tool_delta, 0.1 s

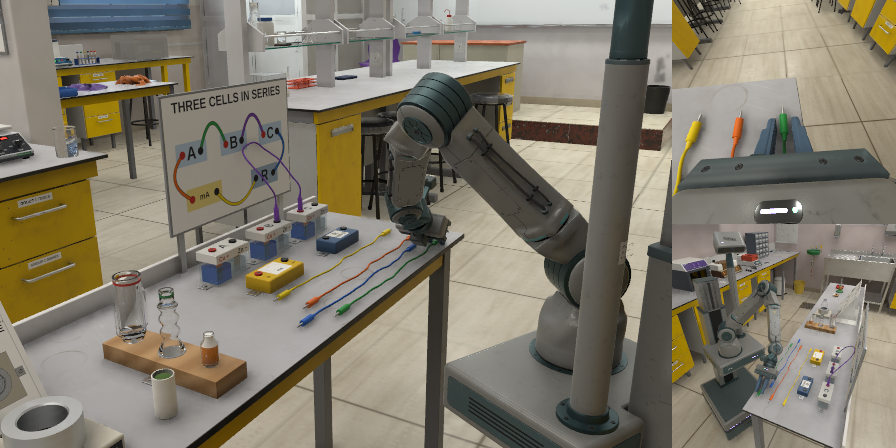R 229 515 1492, 42 59 69, 85 1 -52, 21. Base. Camera 530, 0 30 95, 100 2 0

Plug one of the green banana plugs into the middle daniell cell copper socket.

R499500501500499500479 B500500500
